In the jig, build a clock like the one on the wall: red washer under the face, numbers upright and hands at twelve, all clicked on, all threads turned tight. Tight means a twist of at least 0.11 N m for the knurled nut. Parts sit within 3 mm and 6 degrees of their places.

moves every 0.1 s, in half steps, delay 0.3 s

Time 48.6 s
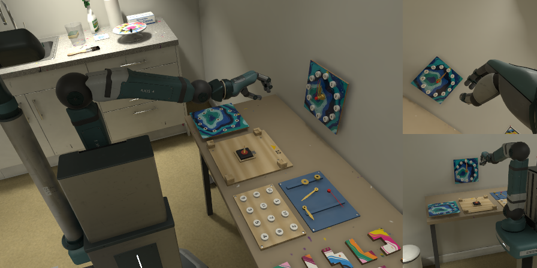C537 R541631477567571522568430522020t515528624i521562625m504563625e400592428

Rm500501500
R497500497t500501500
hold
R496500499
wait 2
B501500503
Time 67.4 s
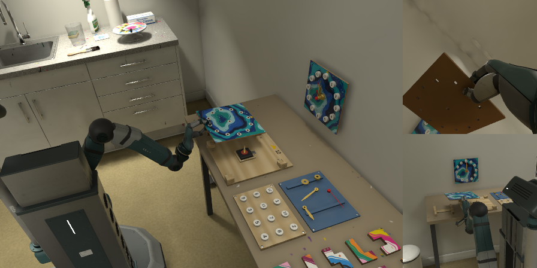C537 R492688511593477528479403492000t516539622i521553625m505553625e389665478

B482500500
hold
hold
hold
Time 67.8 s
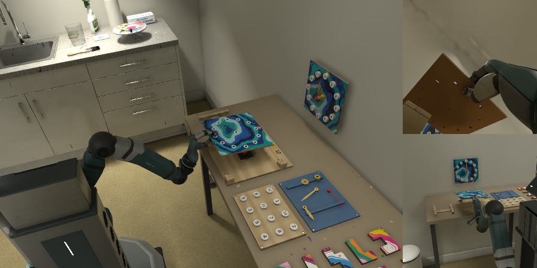C537 R496687494593476529477403492000t515539622i521553625m504553625e396665460

hold
hold
hold
R497500503
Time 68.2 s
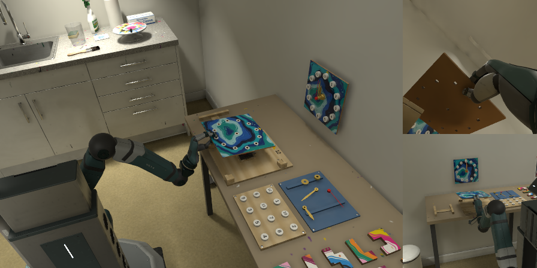C537 R496688493593476529477403492000t515539622i521553625m504553625e396665459

R496500504500500497500
hold
R499502501
hold
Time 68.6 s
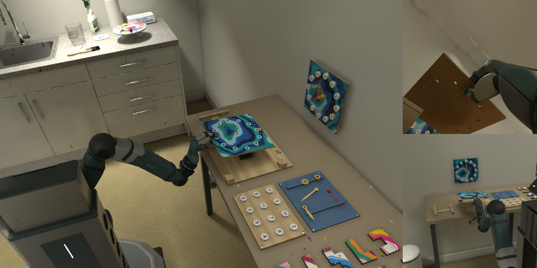C537 R496688493593476529477403492000t515539622i521553625m504553625e396665459

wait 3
R501500501
R503502503
Rt502533483m501480486
hold
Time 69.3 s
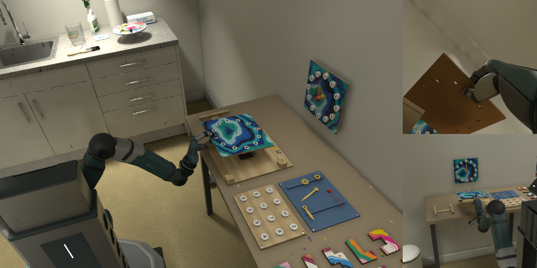C537 R496688493593476529477403493000t515539622i521553625m504553625e396665459

hold
hold
hold
hold
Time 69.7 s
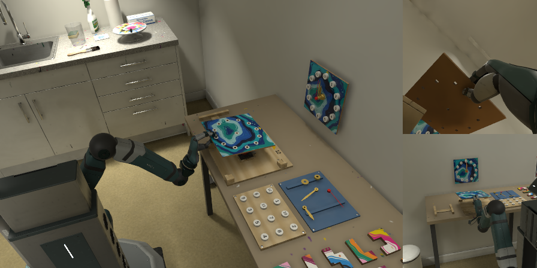C537 R496688494593476529477403493000t515539622i521553625m505553625e396665459

R515512490497504503500
R529524481495508509500
R533530476495508509500
R528528479496508507500
R518526487497504506500
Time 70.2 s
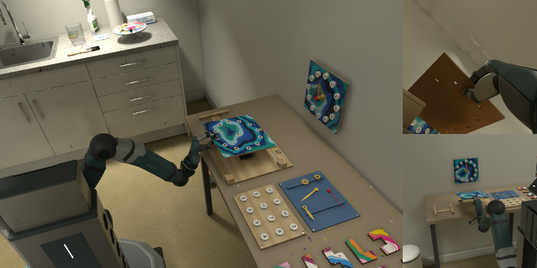C537 R499689492594478527479402494000t515539622i521553625m505553625e397666459

R505524494
R499518499
R500514500
R501510499500500500500
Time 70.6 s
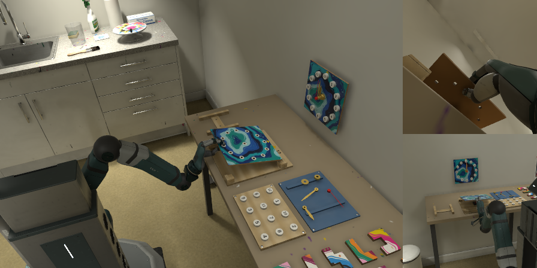C537 R504696489596485524485401498000t515539622i521553625m505553625e400668458

R503508497499502501500
R501506496499502501500
R501508496500500503500
R500506497500500506500
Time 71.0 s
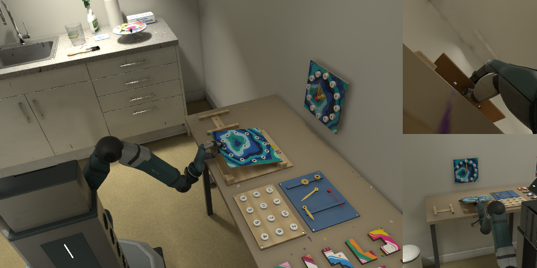C537 R504698488596485524485401498000t515539622i521553625m505553625e401669458

R501504499499500507500
R501504499499500507500
R499504499497500509500
R499502499496500510500
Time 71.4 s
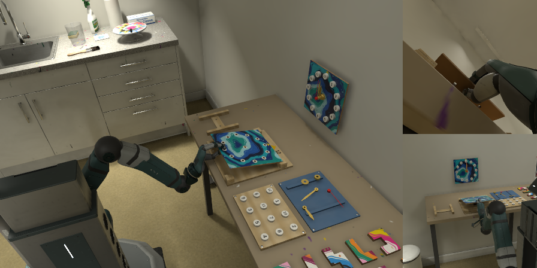C537 R504699488597489523489401499000t515538622i521552625m505553625e401668458

R500502500498500511500
R500502500499500510500
R500504500499500510500
R500502500498500511500
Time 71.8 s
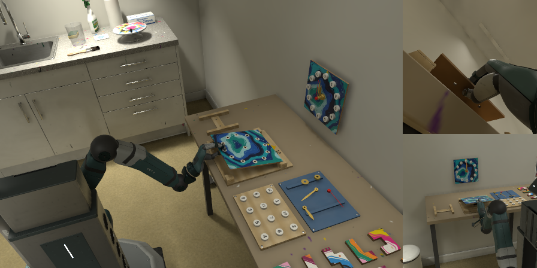C537 R504700488597497523496400501000t515538623i521552625m505552624e398666457

R500502500496500510500
R499504501497500509500t504535482
R497508503499500510500
R497510503498500511500
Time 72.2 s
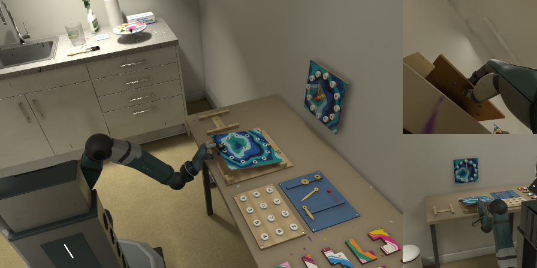C537 R504701488597505524504400502000t515537623i521551624m505552624e394664456

R500510503498500511500
R501508501498500511500t504537480
R500510500498500511500
R500512500498500511500
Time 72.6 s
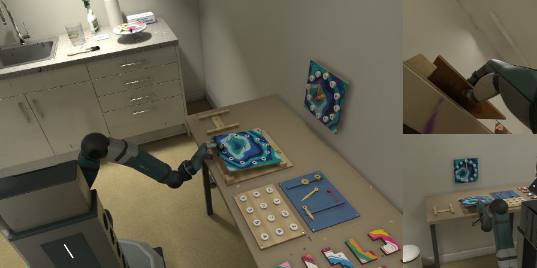C537 R504702488596513524512401504000t515536623i521550624m505551623e391662455

R501512499496500513500
R501510499498500514500
R501510499499500513500t504539479i498472481m501483489
R501508499498500511500
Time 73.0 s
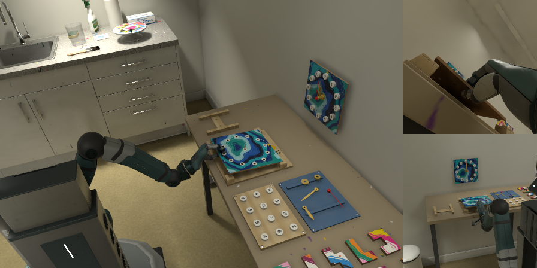C537 R504705488595521524521402506000t515536624i521550624m505550623e389660455

R501508501496500510500
R503508500497500509500
R503508500499500510500
R503508500499500510500
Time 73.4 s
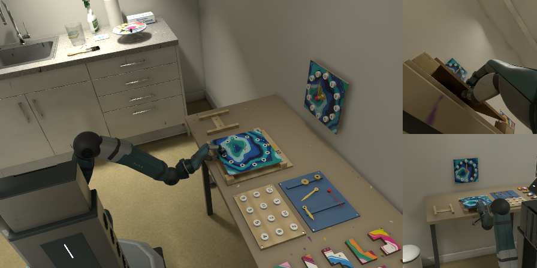C537 R504706488593529523528404508000t514535624i520549623m504550623e386659454

R503510500499500510500
R503510500499500513500t505541478i498474482m501484490
R503510500
R503512500499500510500
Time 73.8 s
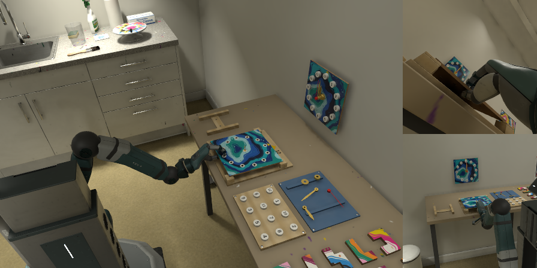C537 R504707488592533523531405509001t514534624i520549623m504550623e385658454

R504516501499500510500
R501514501499500510500
R501514501
R499514501
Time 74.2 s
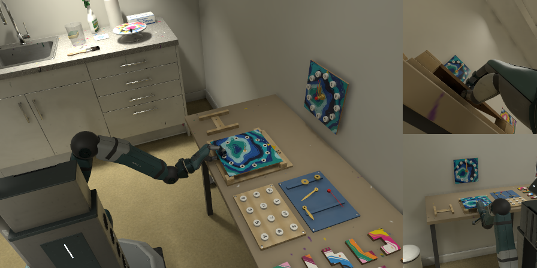C537 R504708488591535523534406509001t515534624i521549623m505551622e384658453

R497514500
R497514500
hold
hold
R500514500499500507500
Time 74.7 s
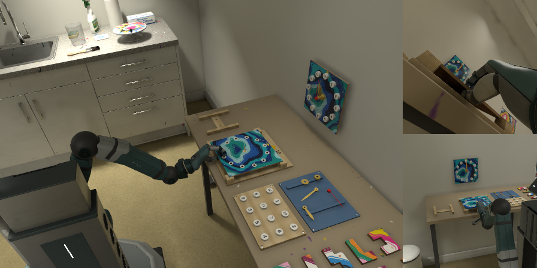C537 R504708488591535523534406509001t515534624i521550623m505551622e384658453

R501514499500500503500
hold
R504514498497500509500
R506512497
R506512497499500510500
